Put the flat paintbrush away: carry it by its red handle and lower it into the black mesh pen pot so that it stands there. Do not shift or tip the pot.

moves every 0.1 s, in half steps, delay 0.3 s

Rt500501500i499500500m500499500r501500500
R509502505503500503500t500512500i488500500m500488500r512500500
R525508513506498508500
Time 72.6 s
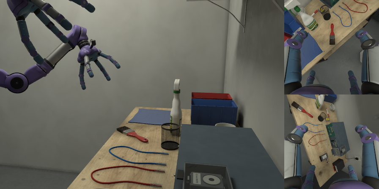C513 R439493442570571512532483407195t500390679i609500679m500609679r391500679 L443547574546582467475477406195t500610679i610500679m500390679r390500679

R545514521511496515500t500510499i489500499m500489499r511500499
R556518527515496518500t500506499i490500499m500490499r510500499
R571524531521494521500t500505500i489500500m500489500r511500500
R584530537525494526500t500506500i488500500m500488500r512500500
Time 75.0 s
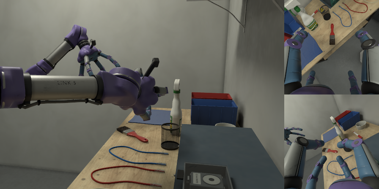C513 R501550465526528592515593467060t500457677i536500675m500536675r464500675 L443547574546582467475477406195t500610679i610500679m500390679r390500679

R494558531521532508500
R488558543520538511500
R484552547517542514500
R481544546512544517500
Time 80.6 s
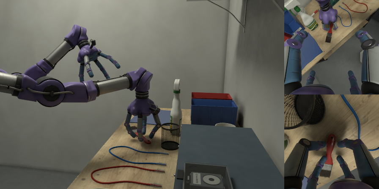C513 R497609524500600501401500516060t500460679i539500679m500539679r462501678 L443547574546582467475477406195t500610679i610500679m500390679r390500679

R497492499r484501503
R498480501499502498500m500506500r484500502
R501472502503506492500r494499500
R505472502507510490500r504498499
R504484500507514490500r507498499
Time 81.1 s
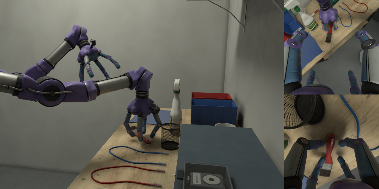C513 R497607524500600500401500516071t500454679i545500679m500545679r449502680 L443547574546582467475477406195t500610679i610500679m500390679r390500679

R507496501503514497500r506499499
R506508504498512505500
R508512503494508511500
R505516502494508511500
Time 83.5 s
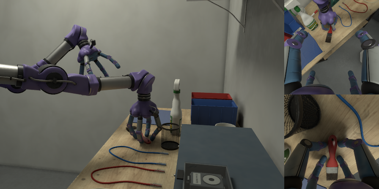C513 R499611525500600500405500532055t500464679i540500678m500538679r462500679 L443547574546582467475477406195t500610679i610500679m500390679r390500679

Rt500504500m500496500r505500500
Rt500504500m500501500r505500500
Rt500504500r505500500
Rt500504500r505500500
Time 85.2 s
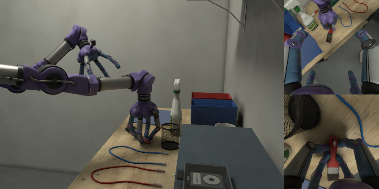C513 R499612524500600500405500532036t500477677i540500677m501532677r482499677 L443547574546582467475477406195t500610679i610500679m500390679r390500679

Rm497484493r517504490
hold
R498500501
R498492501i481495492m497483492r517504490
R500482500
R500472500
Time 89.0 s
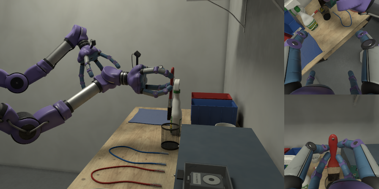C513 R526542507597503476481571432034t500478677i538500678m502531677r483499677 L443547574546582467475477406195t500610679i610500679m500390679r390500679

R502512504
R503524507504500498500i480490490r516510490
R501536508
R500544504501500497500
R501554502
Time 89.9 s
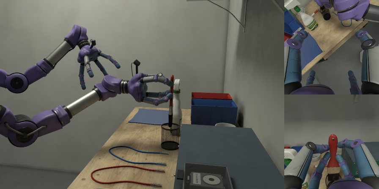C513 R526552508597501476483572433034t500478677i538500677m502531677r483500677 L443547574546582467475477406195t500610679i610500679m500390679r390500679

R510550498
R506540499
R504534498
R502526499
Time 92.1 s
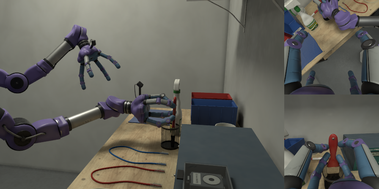C513 R529574507597501476483572433040t500474678i541501678m502534677r480499678 L443547574546582467475477406195t500610679i610500679m500390679r390500679

Rt500496501i499500501r493500501
R488498503i495500501
R475494507t500495500i497500500m500503500r494500500
R458486510501500502500
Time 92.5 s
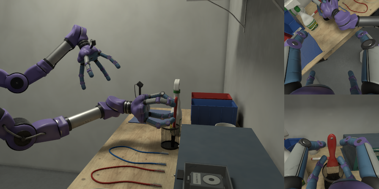C513 R529574507597501476483572433063t500460679i549500679m500543678r462500678 L443547574546582467475477406195t500610679i610500679m500390679r390500679

R450474511501498506500t500494500i502500500m500506501r493500501
R442460513503490516500r495500501
R440444514504484524500t500495500i505500500m500506500r494500500
R449440510505484526500t500496500i505500500
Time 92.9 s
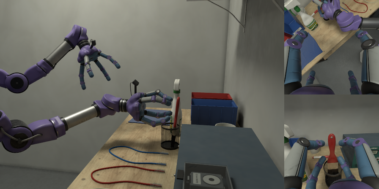C513 R523572509597502476482572433070t500455679i546500679m500545678r456500678 L443547574546582467475477406195t500610679i610500679m500390679r390500679

R460448509504486524500t500495500i505500500m500505500r495500500
R470458507503486521500t500495500i505500500m500505500r495500500
R478468505501490517500t500497500
R488482503501494508500
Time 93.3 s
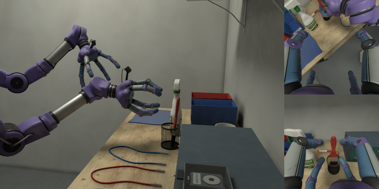C513 R512562512597519487477571433082t500449679i551500679m500550679r450500679 L443547574546582467475477406195t500610679i610500679m500390679r390500679

hold
R500500500500500500500
hold
hold
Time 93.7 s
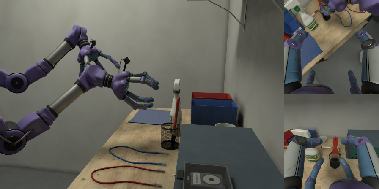C513 R508557513596528493475570433090t500446679i555500679m500555679r446500679 L443547574546582467475477406195t500610679i610500679m500390679r390500679

hold
hold
hold
hold
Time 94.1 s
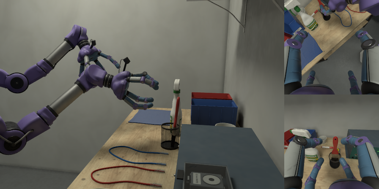C513 R508557513596528493475569433090t500446679i555500679m500555679r445500679 L443547574546582467475477406195t500610679i610500679m500390679r390500679

hold
hold
hold
hold
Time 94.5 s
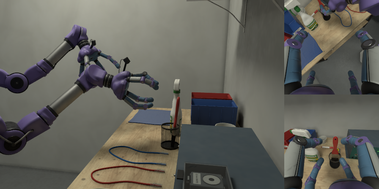C513 R508557513596528493475569433090t500446679i555500679m500555679r445500679 L443547574546582467475477406195t500610679i610500679m500390679r390500679

hold
hold
hold
hold
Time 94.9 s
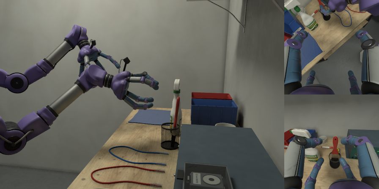C513 R508557513596528493475569433090t500446679i555500679m500555679r445500679 L443547574546582467475477406195t500610679i610500679m500390679r390500679

done
